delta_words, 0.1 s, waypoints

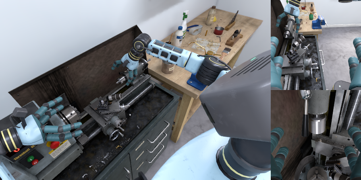R -81 577 650, -46 89 9, 67 41 -62, 100, tips 18 -58 132, 19 58 131, -19 58 131, -19 -57 131. L -225 430 291, 73 25 64, 66 -1 -75, 112, tips 19 66 131, 19 -66 131, -19 -66 131, -19 66 131. Camera 857, -2 73 68, 100 3 0

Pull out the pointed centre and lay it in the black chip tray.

R left 6 down 11 away 1 tipaway 0 close 3t500502500i500497500m500497500r500503500 L right 21 down 14 away 3 tipnear 3 cw 1 tipleft 8
